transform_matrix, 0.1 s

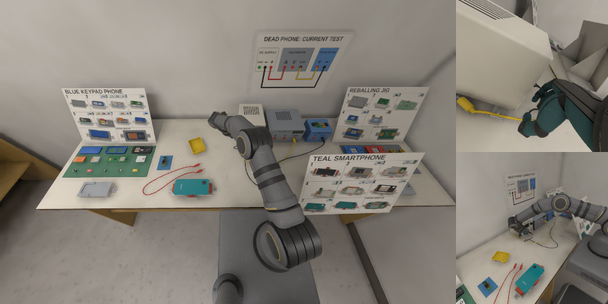R 579 97 48, 29 -4 -96, -29 -95 -5, 15, tips 14 20 90, 14 59 91, 5 37 63. Base. Camera 13 159 737, 57 0 -82, 0 -100 0
matrix: 0.911 -0.293 0.289 0.579 -0.295 -0.955 -0.040 0.097 0.288 -0.049 -0.956 0.048; gripper: 0.015; thumb: 0.014 0.020 0.090; index: 0.014 0.059 0.091; middle: 0.005 0.037 0.063
base: 0.000 0.000 0.000

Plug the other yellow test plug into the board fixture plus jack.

matrix: 0.921 -0.294 0.255 0.583 -0.285 -0.956 -0.074 0.102 0.266 -0.004 -0.964 0.030; gripper: 0.016
